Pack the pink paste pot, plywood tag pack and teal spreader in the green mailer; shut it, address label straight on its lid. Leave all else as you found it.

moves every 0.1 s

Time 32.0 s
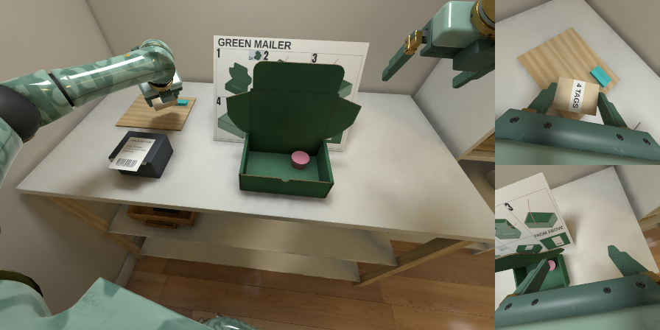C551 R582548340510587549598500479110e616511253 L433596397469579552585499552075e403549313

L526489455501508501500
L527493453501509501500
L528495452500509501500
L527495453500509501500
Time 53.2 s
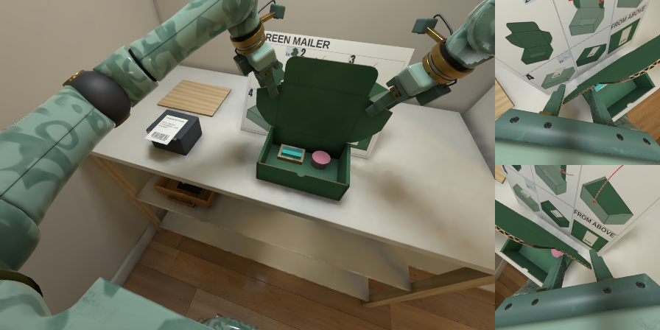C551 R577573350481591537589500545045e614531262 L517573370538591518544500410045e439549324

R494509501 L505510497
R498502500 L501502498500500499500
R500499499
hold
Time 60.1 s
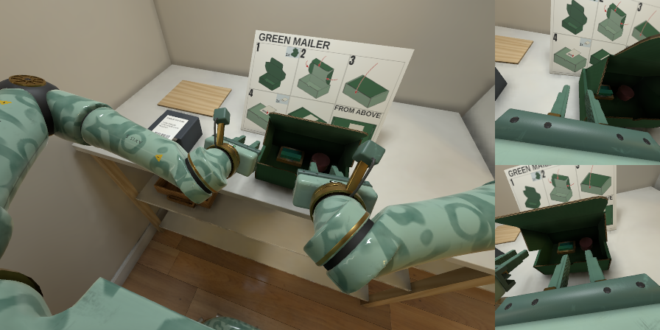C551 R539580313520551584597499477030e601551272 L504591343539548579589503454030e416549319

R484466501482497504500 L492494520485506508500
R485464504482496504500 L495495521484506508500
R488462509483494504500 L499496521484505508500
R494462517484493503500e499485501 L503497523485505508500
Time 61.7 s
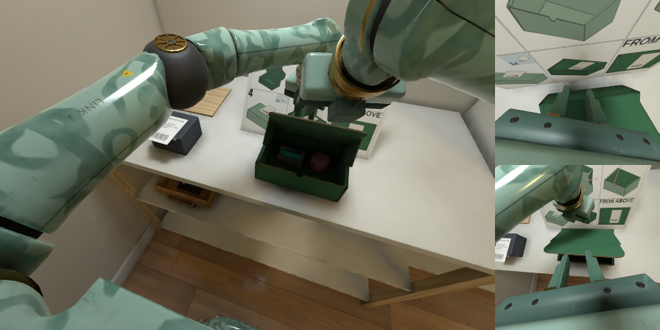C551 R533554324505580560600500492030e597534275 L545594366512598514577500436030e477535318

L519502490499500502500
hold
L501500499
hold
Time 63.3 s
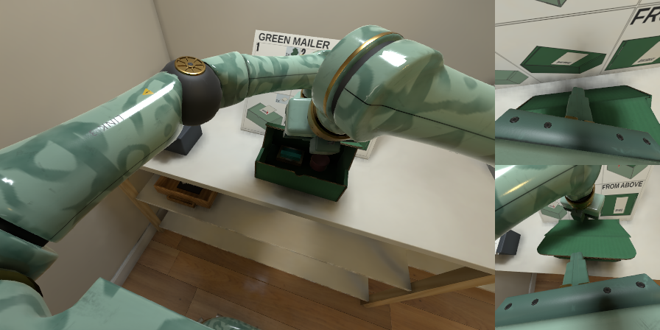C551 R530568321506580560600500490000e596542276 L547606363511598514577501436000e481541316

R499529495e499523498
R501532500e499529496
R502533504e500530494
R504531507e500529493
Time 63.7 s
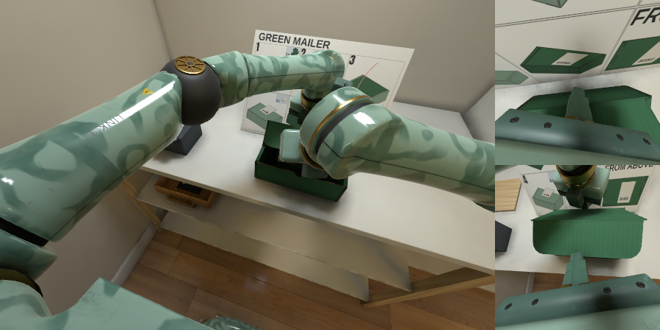C551 R530581321506580560600500490000e596552274 L547606362511598514577500436000e481540316

R505528511
R507522515
R507516517500500499500 L500498499
R505509512 L500490499
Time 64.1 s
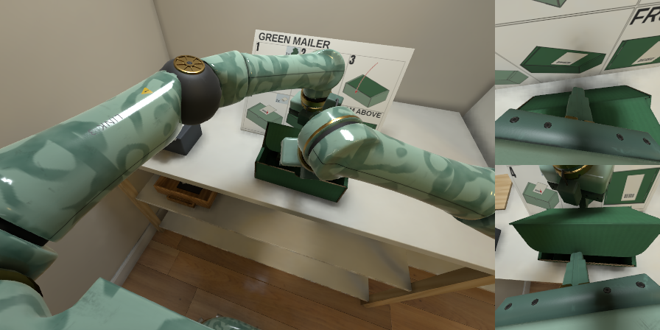C551 R532589327506580560600500490000e596561271 L547605362511598514576500436000e481540316

R503503505 L500481498500501500500
R502500502 L498478493498504501500
R501500502 L497481488497508503500
R501500502 L496482484496510504500
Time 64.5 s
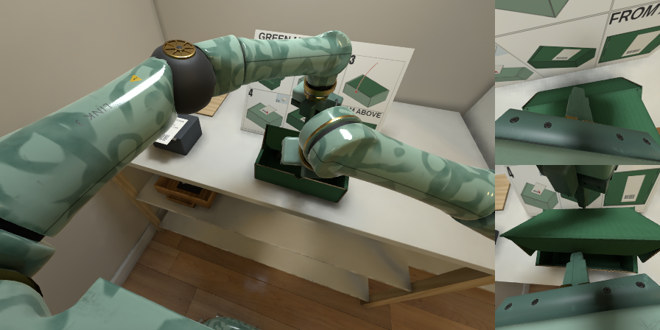C551 R533590328506580560600500490000e596562271 L546597359509599510571501429000e479536316

R500499502 L495481482496510504500
R501500502 L495483484496509504500
R501501502 L496487487496507504500
R501505500 L497496491
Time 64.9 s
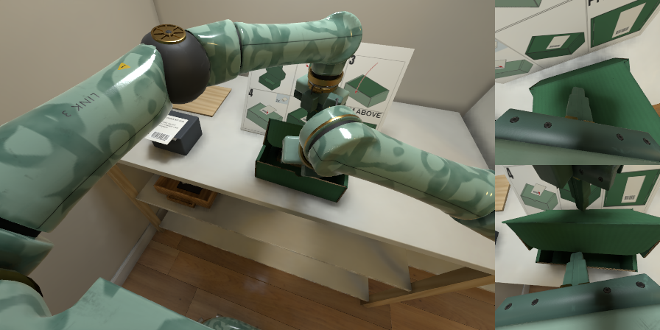C551 R533590329506580560600500490000e596562271 L545590353505600504562500422000e478532317

R500509499 L497504492e495497502
R500511498 L497507493
R500511497 L497508493
R500511496 L498510494
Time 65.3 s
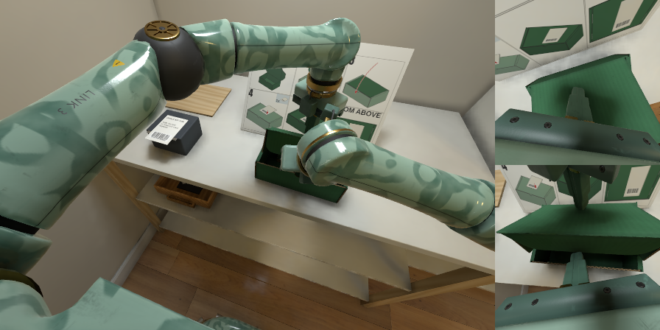C551 R533596328506580560600500490000e597565270 L544593351505600504562500422000e476531318

R499510495 L498512494
R498507493 L498513495
R497503491 L498512496
R495499486 L499509498
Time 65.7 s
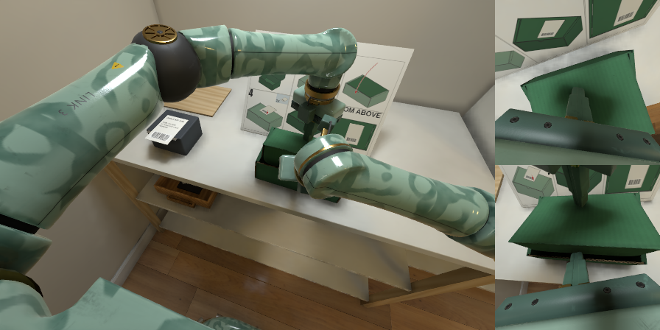C551 R532598324506580560600500490000e597567269 L543596349505600504562500422000e474533319

R493494482 L500505500500500500500
R494483484 L502494505501499499500
R495473488e498484508 L504484513502496498500
R496466491 L507481523503491497500
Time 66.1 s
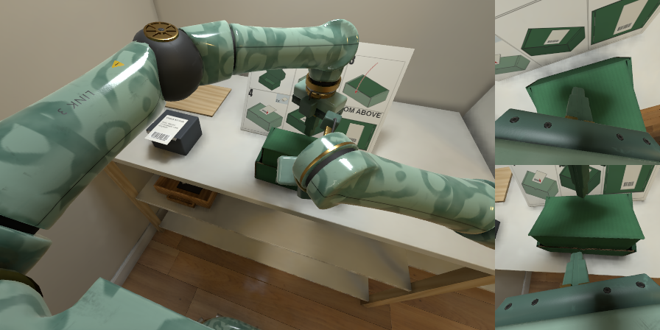C551 R530590318506580560600500490000e596564270 L544592353506600506565500424000e475532318

R496464492 L510484530505488495500
R497469494 L509488528505489495500
R498477496 L507491522504491496500
R499488497 L504495512
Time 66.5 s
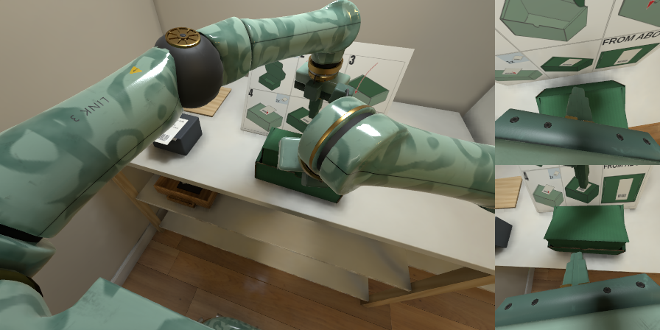C551 R529578316506580560600500490000e596552274 L548587364511599512576500435000e483532315

L502498504
hold
hold
R505501513500499501500 L491499501505503501500
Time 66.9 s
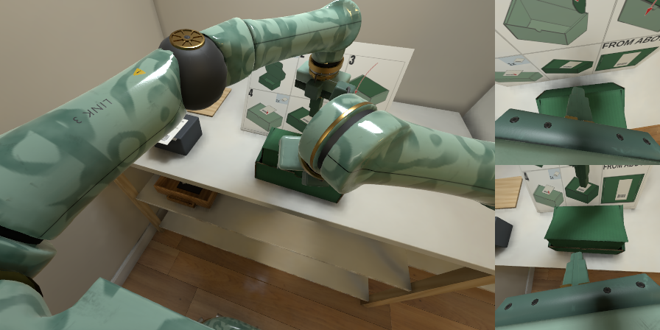C551 R529578316506580560600500491000e596551275 L548587364511598514576501435000e484532314

R511503527500497501500 L481499501510507501500e462484519
R515506538500495500500 L475499501512509501500
R516508541500495500500 L471498500513511502500
R513514530501496500500e500524492 L470497500514512502500
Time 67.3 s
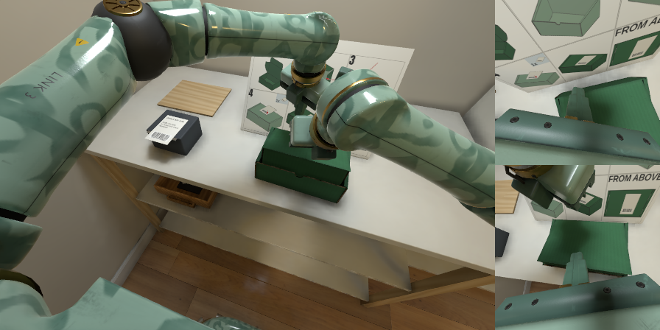C551 R536581332502581559600500497000e597560271 L536586365512594531565516426000e465526321

R507521514501497500500 L470498500514512502500
R501524502 L471498499515512502500
R498523495 L471498499515512503500
R498523493 L471497499514512503500
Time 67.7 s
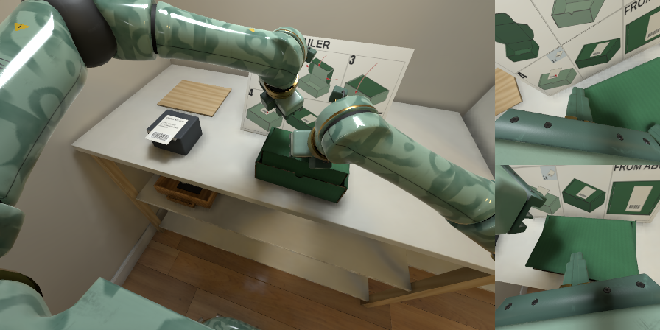C551 R536591333501580560600500499000e597568268 L524586365517585549550536421000e447522323

R498524494 L471498499514512502500
R498520496 L471498500514511502500
R498515498 L471497500514511503500
R499511498 L472497499515512503500
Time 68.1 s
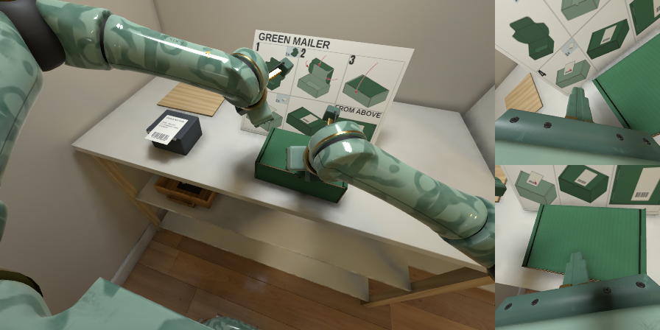C551 R535599332501580560600500499000e597573265 L511584365524573563534555424000e431523322

R500505499 L472497499515512502500
R500493500 L471498499515511502500
R503481501500499500500 L472497499515511502500
R515472507501495500500e512488499 L472497498515512502500
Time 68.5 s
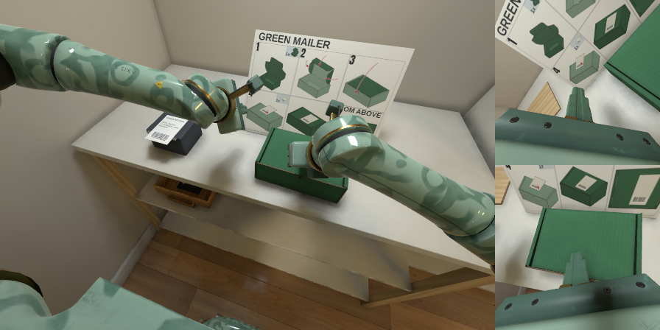C551 R537594332499580560600500500000e598571266 L499583364535558573519572433000e413527318

R528472513500491500500 L472497497514512502500
R537476517500489500500 L472497498515512502500
R538480518501488501500 L472497498515512502500
R532485515502490501500 L472497497515512502500
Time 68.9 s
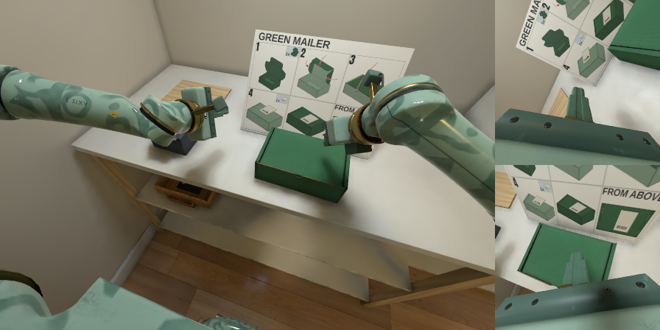C551 R552584340489579560599501517000e607566261 L486582363547543577506586449000e395533308

R523488510502493500500 L472496497515511502500
R512493505 L472496497515512502500
L472497497515512502500
R500500500500500500500 L472497496515512502500
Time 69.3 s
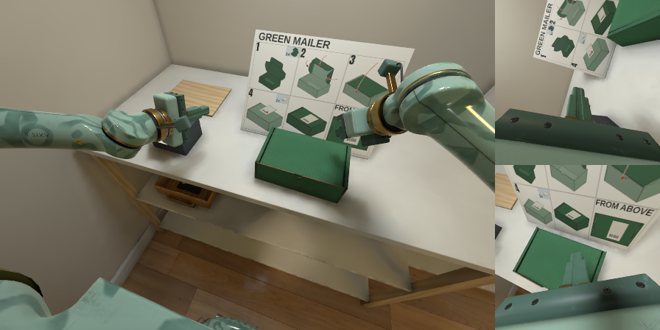C551 R557582342486579560598501521000e611564259 L474581362560527576496595469000e381539294

R500500499 L474496496514511502500
L478497497512509502500
L484498497509507501500
L492499498505504501500
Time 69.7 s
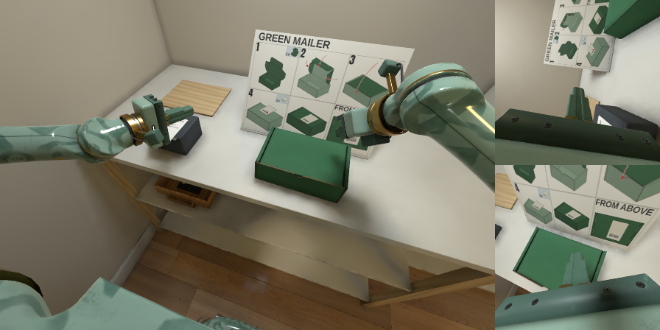C551 R557582342486579560598501521000e611564259 L465580361568517571491598485000e375541283

hold
hold
B499500502
B496500511
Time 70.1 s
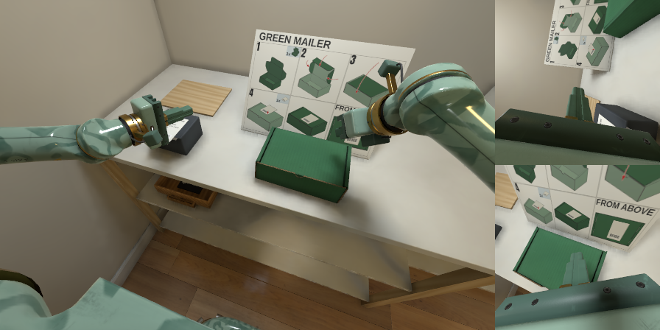C551 R557582342486579560598501521000e611564258 L465580361568517571491599486000e374541283

B490501528
B484502544
B480502553
B480501553
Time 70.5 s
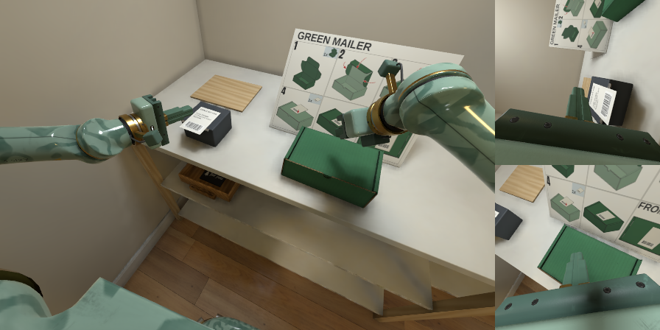C551 R557582342486579560598501521000e613564257 L465580361568517571491599486000e377541286

B484501545
B490501529
hold
L501500501
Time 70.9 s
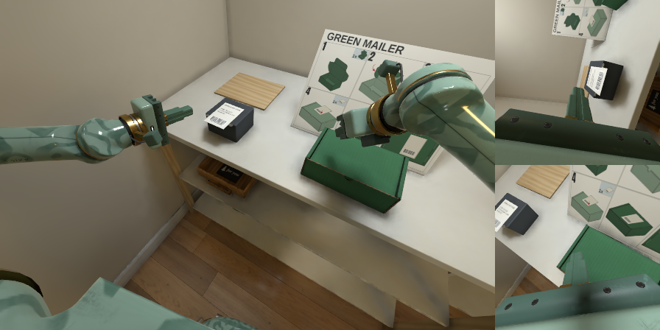C551 R557582342487579560598500521000e611564259 L465580361568517571491599486000e374541282

hold
hold
hold
hold
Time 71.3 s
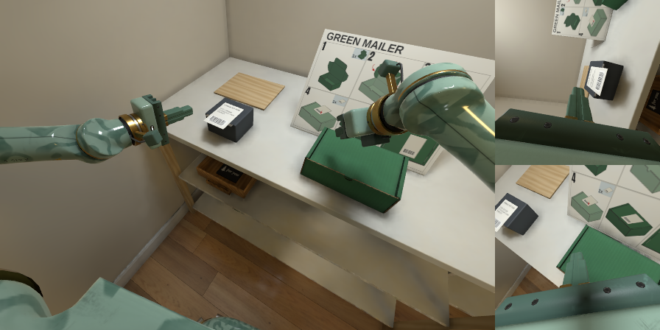C551 R557582342486579560598501521000e611564259 L465580361568517571491599486000e374541282

L505513504503500498530
L511527508506501496500
L515537511508501495500
L516539512508501494500
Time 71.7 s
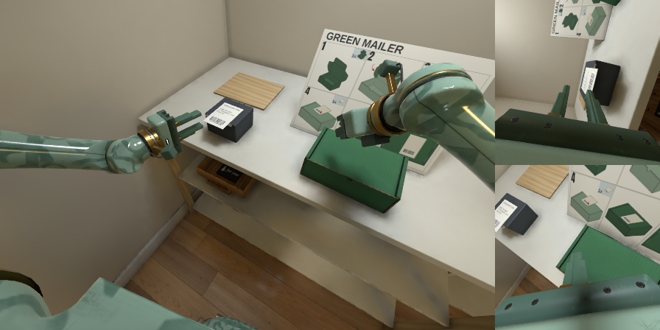C551 R557582342486579560598501521000e611564259 L470592365570506571496600495030e381545292

L517530512506501495500
L517518512504501498500
L514508512
L511502511
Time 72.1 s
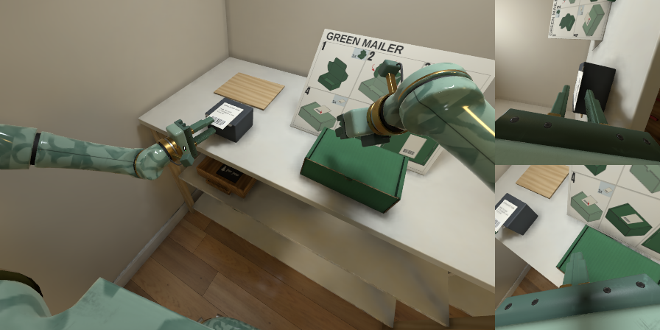C551 R557582342486579560598501521000e611564259 L476599370571500571500600500030e390552302

L506500506
hold
hold
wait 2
L499499500
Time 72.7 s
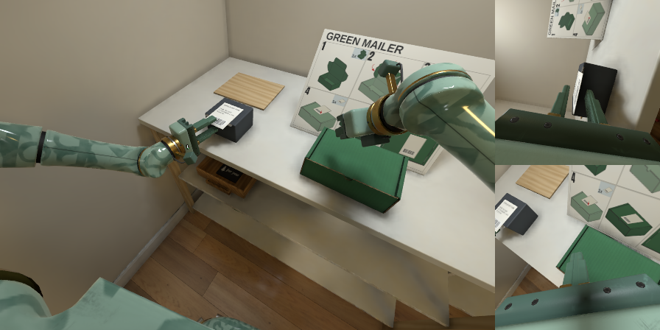C551 R557582342486579560598501521000e611564259 L478600371571500571500600500030e392553303

hold
hold
hold
L500500499500500500470
hold
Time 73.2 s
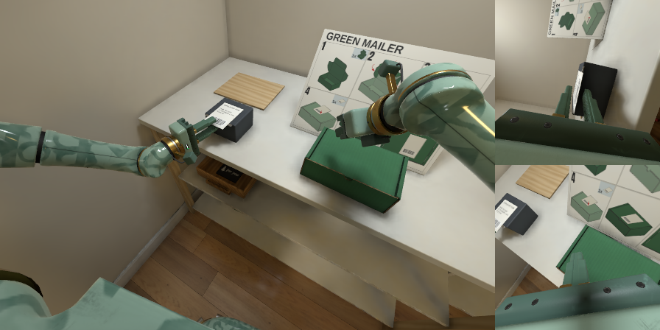C551 R557582342486579560598501521000e611564259 L478600371571500571500600500006e392553303

hold
L500499500
hold
hold
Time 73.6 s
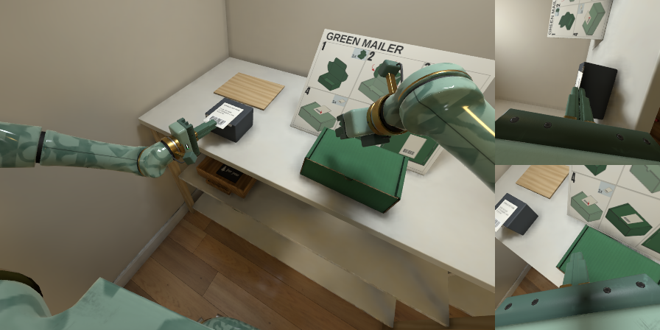C551 R557582342486579560598501521000e611564259 L478600372571500571500600500000e392553303

R514499497500502500500 L498489498
R528499493500505500500 L498477496e491488494
R539498489500507500500 L504469490e490486493
R546498489500509500500 L513469486e494489496
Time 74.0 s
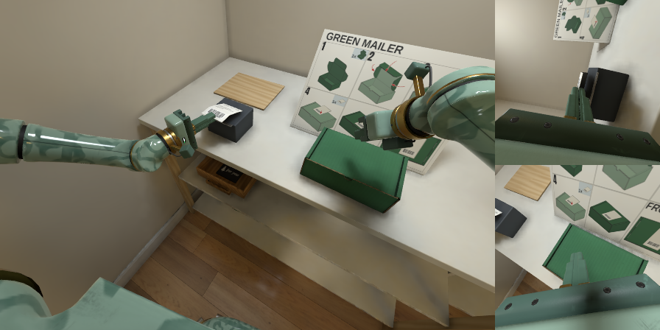C551 R567582339490579561599501515000e616564253 L478592370571500571500600500000e388549301

R549499489500509499500 L528479483e506497506
R546499489500508499500 L542492481501500499500e519505517
R537499491500507500500 L548498479e528509523
R526499494500505500500 L548500479
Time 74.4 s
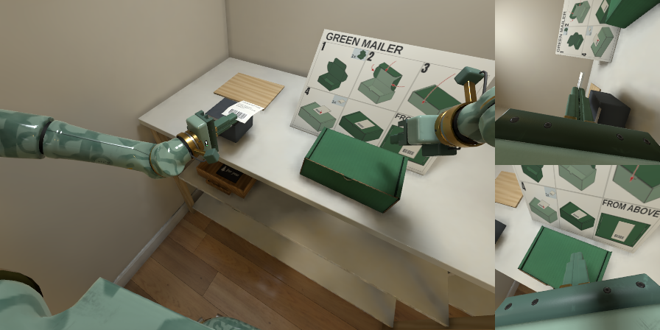C551 R588582335499579562600500502000e623562243 L497586360571499571500600501000e395550307

R513499497 L547500479
R504499499 L547499479
L547499479
L547500479e542513517
